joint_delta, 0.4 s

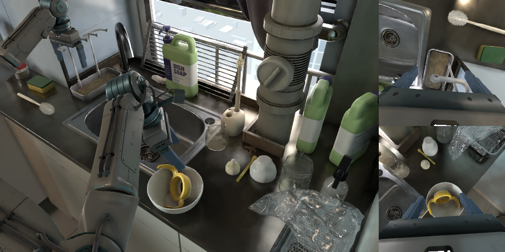R joints -4 65 122 41 -97 -102, 450 -528 182, 24 -35 -91, -79 -61 3, 84. L joints 47 -16 68 -12 -115 7, 704 78 160, 0 0 -100, 0 100 0, 110. Torso joints 792. Camera -9 -841 744, 65 39 -66, 48 -88 -4

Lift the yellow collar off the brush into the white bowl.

done
